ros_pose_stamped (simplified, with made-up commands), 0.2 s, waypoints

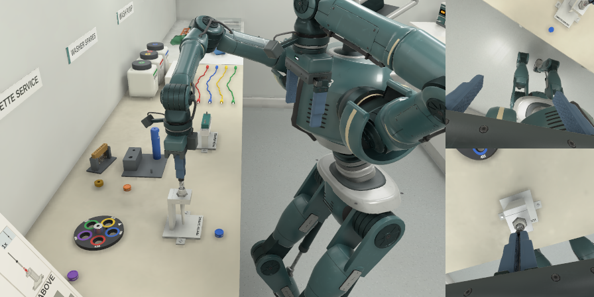R 469 10 185, -1 0 -100, -38 -92 0, 4. L 238 193 421, 0 0 -100, 0 -100 0, 110. Base. Camera 589 880 752, -22 -84 -49, -97 25 1
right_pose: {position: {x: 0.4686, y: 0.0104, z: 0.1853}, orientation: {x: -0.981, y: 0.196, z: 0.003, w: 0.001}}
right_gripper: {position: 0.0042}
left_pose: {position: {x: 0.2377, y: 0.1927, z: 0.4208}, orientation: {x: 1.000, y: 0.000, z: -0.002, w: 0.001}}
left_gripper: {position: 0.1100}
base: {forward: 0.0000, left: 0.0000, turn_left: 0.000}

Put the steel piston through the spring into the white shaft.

right_pose: {position: {x: 0.4677, y: 0.0103, z: 0.1744}, orientation: {x: -0.981, y: 0.196, z: 0.004, w: 0.000}}
right_gripper: {position: 0.0003}
left_pose: {position: {x: 0.2388, y: 0.1927, z: 0.4207}, orientation: {x: 1.000, y: 0.000, z: -0.003, w: 0.002}}
base: {forward: -0.0003, left: 0.0000, turn_left: 0.000}
